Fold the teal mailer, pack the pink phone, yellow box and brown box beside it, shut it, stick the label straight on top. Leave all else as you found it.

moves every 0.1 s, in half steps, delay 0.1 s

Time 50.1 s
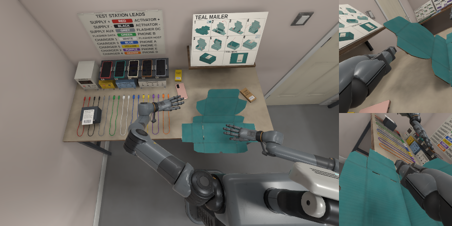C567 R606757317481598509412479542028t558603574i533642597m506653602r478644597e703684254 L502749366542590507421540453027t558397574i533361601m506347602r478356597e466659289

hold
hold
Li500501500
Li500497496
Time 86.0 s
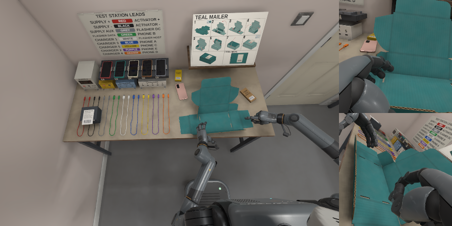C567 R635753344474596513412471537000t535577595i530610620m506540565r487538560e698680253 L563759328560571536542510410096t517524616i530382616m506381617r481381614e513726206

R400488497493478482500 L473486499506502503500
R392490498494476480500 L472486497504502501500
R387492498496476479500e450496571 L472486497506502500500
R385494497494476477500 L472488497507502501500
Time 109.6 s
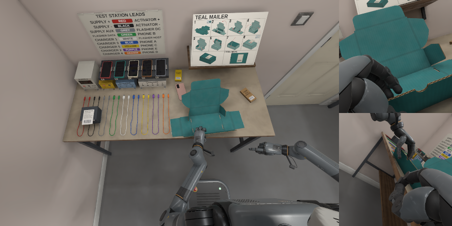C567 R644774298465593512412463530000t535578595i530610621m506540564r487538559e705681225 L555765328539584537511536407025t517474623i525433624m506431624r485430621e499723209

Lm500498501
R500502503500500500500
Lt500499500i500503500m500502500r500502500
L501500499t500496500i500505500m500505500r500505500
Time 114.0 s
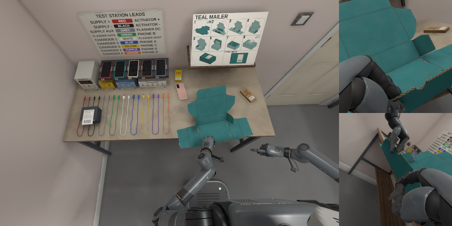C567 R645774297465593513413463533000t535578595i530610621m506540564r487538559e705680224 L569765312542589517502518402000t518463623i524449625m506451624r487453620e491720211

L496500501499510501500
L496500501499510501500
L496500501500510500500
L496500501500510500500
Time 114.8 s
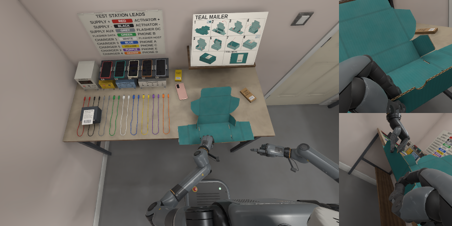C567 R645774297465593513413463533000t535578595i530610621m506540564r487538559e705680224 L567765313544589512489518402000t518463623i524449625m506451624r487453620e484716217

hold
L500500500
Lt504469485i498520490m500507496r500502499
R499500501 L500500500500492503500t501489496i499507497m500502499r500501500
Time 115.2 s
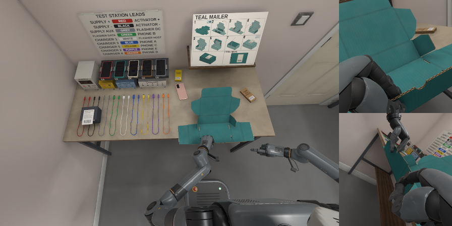C567 R645774297465593513413463533000t535578595i530610621m506540564r487538559e705680224 L567765312544589511489517402000t518463623i524449625m506451624r487453620e483715218

R496502501 L503498500499486507500t500501500i500499500m500499500r500499500
R496502501 L504498499497484509500t500501500i500499500m500499500r500499500
R496502504 L504498499496484510500t500501500i500498500m500498500r500498499
R496502504 L503498500494486509500t500501500i500497500m500498500r500498499
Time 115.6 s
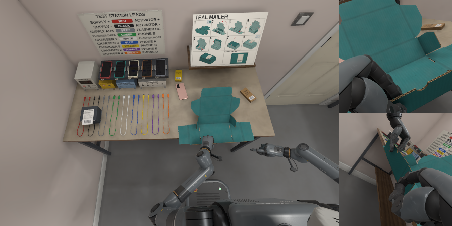C567 R645775298465593513413463533000t535578595i530610621m506540564r487538559e705680224 L567764312538591514498516401001t517466624i524448625m506449624r487450621e488718215

R494502503 L501498501494490509500t500504500i501493500m500493500r499492501
R494502503 L500498503493494510500t500510499i501486500m500487500r499486500e504504521
R496502504 L501496504490498510500t500514500i502483500m500483500r499484500
R496502504 L503496506487500510500t500516500i502482500m500482500r498483500
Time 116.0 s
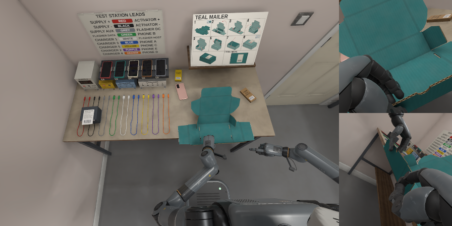C567 R644775298465593513413463533000t535578595i530610621m506540564r487538559e705681225 L567764313531594511503511401018t517473623i525438625m506439624r486440621e491720217

R496502504 L503496508486502511500t500516500i502483500m500483500r498483501
R494502503 L502498510483504511500t500517500i502483500m500482500r498481501
R496502501 L502498513480504512500t500518500i502483500m500482500r498480500
R494502503500498500500 L502496513478504514500t500517500i502484500m500483500r498482500
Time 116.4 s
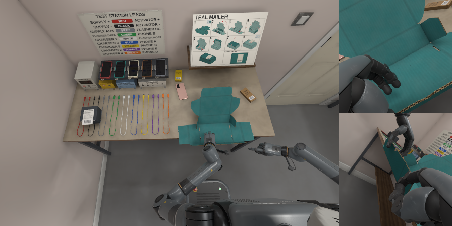C567 R643776299465593513413463533000t535578595i530610621m506540564r487538559e705682225 L567764314523597500501500400061t517493624i527416625m506416624r484417622e492720225

R496502504 L502496513476504516500t500510500
R496502504 L503496511476504516500t500503500
R497502503 L504496510475506514500t500499500m500498500
R496502501 L506496511472506514500
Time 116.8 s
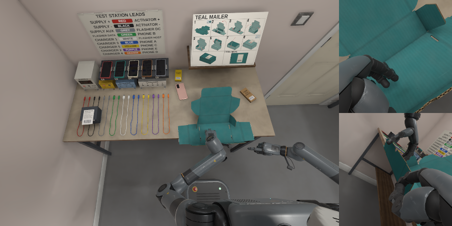C567 R642776300465593513413463532000t535578595i530610621m506540564r487538559e704683226 L567763316512598482499482402086t517506624i528403625m506403624r483403621e495720237

R496502501 L506498514469508514500
R496502504 L507504515469508514500
R496502504 L510512515472508512500
L507516515482506507500
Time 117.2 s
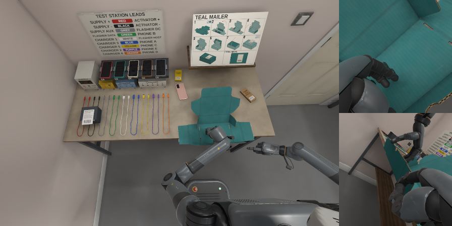C567 R641777300465593513413463532000t535578595i530610621m506540564r487538559e704683227 L569764318500592460496460408086t517505624i528403625m506402625r483402621e502718250

R496500501 L502516513492502503500
R494500503 L500520508
R494502503 L500522506
L499514504t500498500
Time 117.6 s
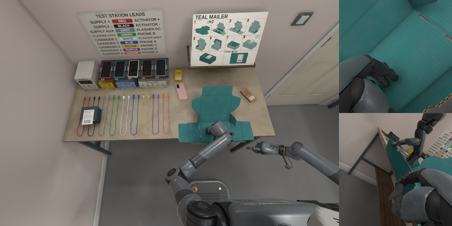C567 R640777301465593513413463532000t535578595i530610621m506540564r487538559e704684227 L569768320498589454496454411087t517506623i528403625m506402625r483402621e506717255

hold
Li500498499
R499500501 L497506500500500500500t500497501i500497499
Lt500496501
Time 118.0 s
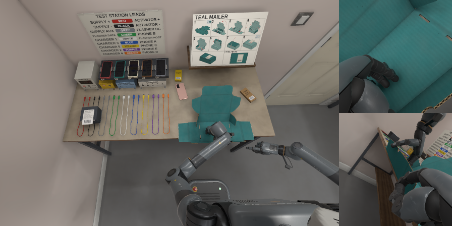C567 R640777301465593513413463532000t535578595i530610621m506540564r487538559e703684228 L569768321498589455496455411086t517506623i528404625m506402624r483402621e506717255

L497508500i500496499
L497510500t500495501m500499500
hold
L499510499i500495499
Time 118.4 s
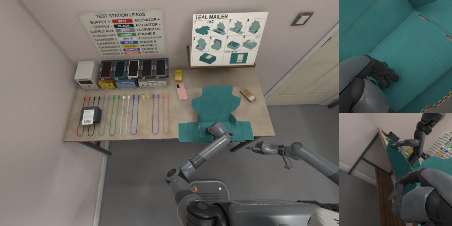C567 R640777301465593513413463532000t535578595i530610621m506540564r487538559e703684228 L569769321498589455495455411085t517506623i528404625m506403624r483402621e506717255

Lt500496501m500498500
Li501494499
R494502503 Lt500496501
R470512510499502501500 Lt500495501
R448522522499506501500e488522524 Li501493499
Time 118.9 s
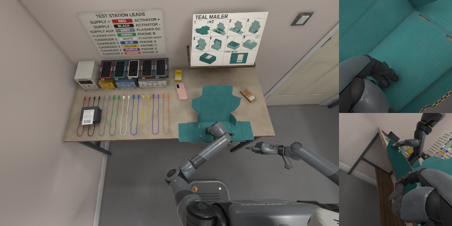C567 R639777301465593513413463532000t535578595i530610621m506540564r487538559e703684228 L569769321498590456495456410085t517505624i528404625m506402624r483402621e506717255

R468516538500504500500e486520534 Lt500496501m500498501
R501502554501498499500e488514535
R511494564500492500500e485516541 L499512501
R502490569500486500500e478520551 Li501493498
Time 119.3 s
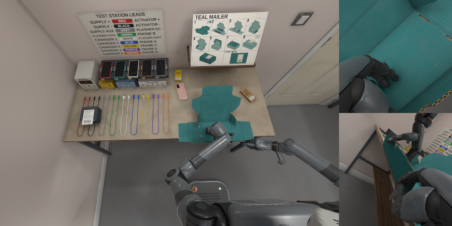C567 R634780310465593513413463532000t535578595i530610621m506540564r487538559e700689234 L569768321498590456495456410085t517504624i528403625m506402625r483402621e506717255

R491488569500480500500e471520561
R479488567500476500500e467518568 Lm500498500
R464488560500476500500i500501500e462516567
R454490547499476499500e461512563
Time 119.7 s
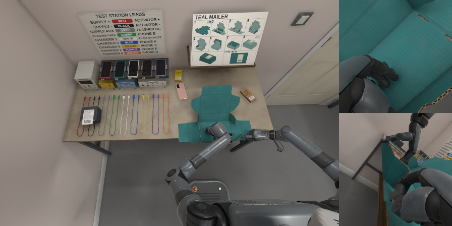C567 R631777323463593508409462518000t535578595i529609621m506540564r487538559e694693247 L569768321498590456496456410085t517504624i528402625m506402625r483402621e506717255

R447492534499476499500e461510557 Lt500497501
R441494523500474500500i500502499e459510550
R441498509500474500500e461508543
R443502501500474500500i500503499
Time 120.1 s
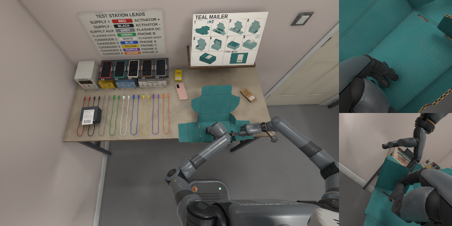C567 R619775329462593500407462500000t535578595i529608621m506540564r487538559e685696259 L569768321498590456496456410087t517505624i528402625m506402625r483402621e506717255

R465502499500482500500i500504499 Lt500496500m500498499
R493500501
R535496507501512499500 Lt500497501i500501500m500499500r500504500
R569492509500528500500i500502499 Lt500494502i500504501m500502501r500505500
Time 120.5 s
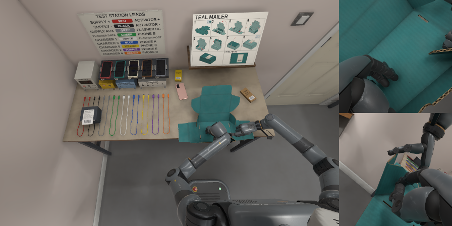C567 R614775329462593497408462491000t535578595i530612620m506540564r487538559e680697265 L569768321498590456496456410086t517504624i528402625m506401624r483402621e506717255

R585498494500532500500
R585504477500530500500i500499500e555480439 Lt500493501
R576504474500528500500i500497501e549478442 Lt500492501m500501500
R566500478500530500500e540478444
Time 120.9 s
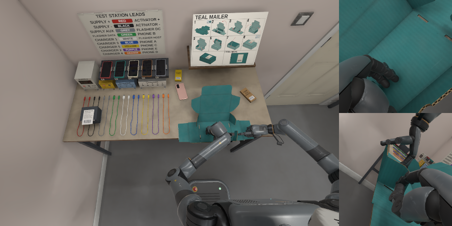C567 R632775326463593506408463513000t535578595i530612620m506540564r487538559e690694254 L569769321498590456495456410085t517506624i528405625m506403625r483407621e506717255

R555492481499532501500
R546484481499534501500
R538478484500536500500
R527474487500534500500 Lt500497501i500499500m500499500
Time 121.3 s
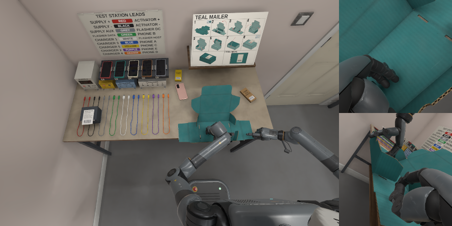C567 R643772323466593514414463535000t535578595i530610621m506540564r487538559e699688241 L569769321498590456495456410083t517504624i528405626m506404625r483407621e506717255

R513482493501520501500 Lt500498501
Lt500499501
R500502503500502500500 Lt500497501
Lt500492501i500502500m500501500
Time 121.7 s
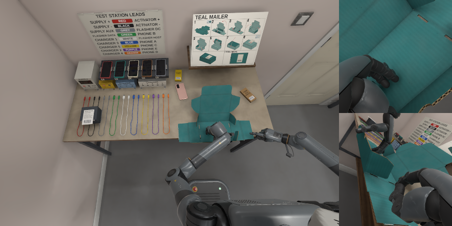C567 R646769321467593519419462545000t535578595i530610621m506540564r487538559e703683235 L569769321498590456495456410087t516508623i528405626m506403625r483407621e506717255

hold
Li500501500
R499500501t500493508m500499505r500500501
Rt497472523i500498502m500501524r501497514
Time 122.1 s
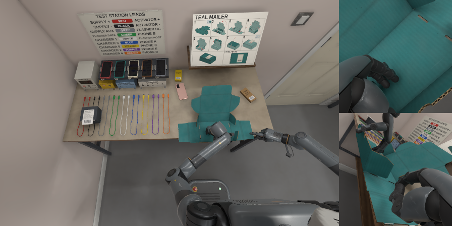C567 R646769321468593519419463546000t535577595i530610621m506540564r487538559e703683235 L569769321498590456495456410083t516504624i528405625m506404625r483407621e506717255

Rt490439531i500497503m500527552r500510545
Rt486425520i500496502m500560553r497547559
Rt485439505m500557533r495564545
Rt490463495m500537508r495558516
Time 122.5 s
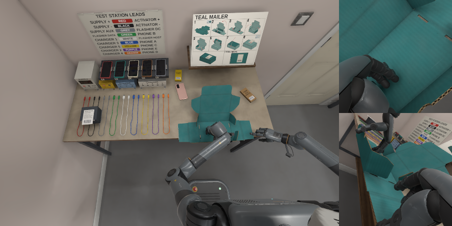C567 R646769321468593519419463546063t524512627i529605624m506578623r486561616e703683235 L569769321498590456495456410083t516504624i528405625m506404625r483407621e506717255

Rt495484496m500519499
Rr499513498
hold
R500498503500500503500
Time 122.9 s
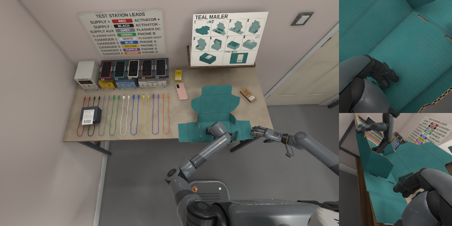C567 R646769321468593519419463546096t517488622i529602625m506606625r482606622e703683235 L569769321498590456495456410083t516504624i528405625m506404625r483407621e506717255

R497486509497504514500
R494474514495508528500 Lt500497501i501500500m500499500
R493468516495510534500 Lt500498501
R495470517496510535500e480548478 Lt500499501i500499500
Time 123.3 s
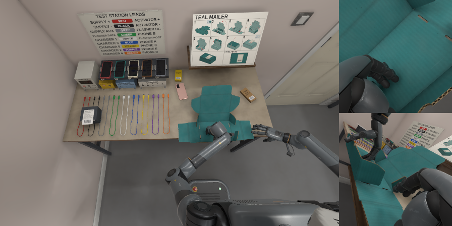C567 R645765323456588518427453550096t517487622i529602625m506607624r482607621e702685234 L569769321498590456495456410084t516505624i528405625m506404625r483407621e506717255

R496474516496512535500e473558471 Lm500498500
R496480513497516534500e470556471
R497484511497518531500e467550471 Lt501491502i500501500m500501500
R500488508497518531500e464550471 Lt501490502
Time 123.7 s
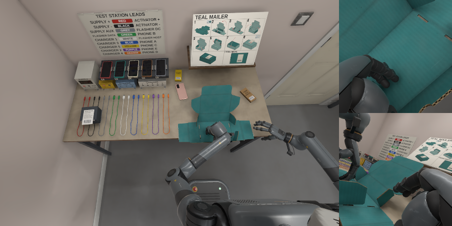C567 R644759326437575522447438558096t517487622i529602625m506607624r482607621e697696228 L569769321498590456495456411088t516508623i528405625m506403625r483407621e506717255

R499490507499518530500e463548469
R500494506499520527500e460546466
R500498503497522525500e456544465
R500504500499524524500e452544461 Lm500499500
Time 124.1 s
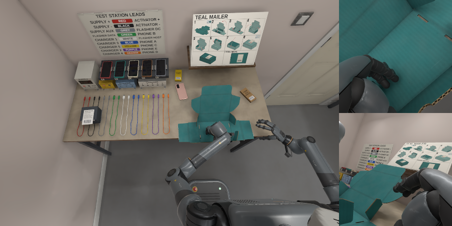C567 R643756327427560531470430565096t517487622i529602625m506607624r482607621e689706222 L569769321498590456495456411084t517505624i528405625m506404625r483407621e506717255

R501506496500528523500 Lt500494501
R504508493502530521500e446536452 Lt500496501
R506512489500532520500e432538450 Lt500497501i500499500m500499500
R506516486500532520500e427536451 Lt500498501
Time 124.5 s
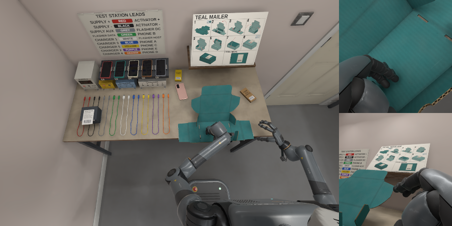C567 R644757327426548547496427569096t517487622i529602625m506607624r482607621e679714212 L569769321498590456495456411085t517506624i528405625m506404625r483407621e506717255

R505520483502532518500
R504522484502532516500 Lt501493501i500501500
R501528484500530514500 Lt501490502i500502500m500501500
R500534486500524511500
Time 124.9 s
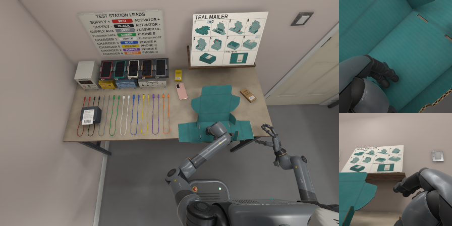C567 R646761323434539564522428566096t517487622i529602625m506607624r482607621e664721202 L569769321498590456495456411086t517507624i528405625m506403625r483407621e506717255

R496548493501516507500
R493560501501508504500
R495556517
R495544531 Lt500496501i500500501m500499500
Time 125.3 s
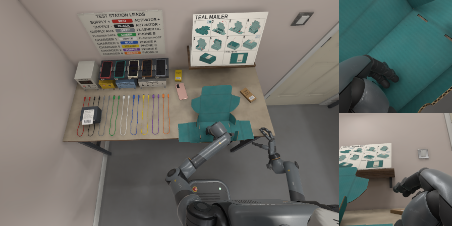C567 R645771322439535571532429563096t517487622i529602625m506607624r482607621e653724203 L569769321498590456495455411084t517505624i528405625m506404625r483407621e506717255

R495520542 Lt500497501i500499500
R496494544 Lt500497501
R496456530 Lt500495501
R494424511 Lt500492501i500499500
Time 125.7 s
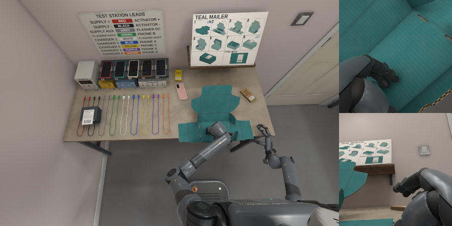C567 R644773330438535571532429563096t517487622i529602625m506607624r482607621e652726212 L569769321498590455495455411086t516508623i528406625m506404625r483407621e506717255

R484414504 Lt500493501
R475416506 Lt500495501
R465424510 Lt500498501i500499500
R455432512 Lt500499501m500499500
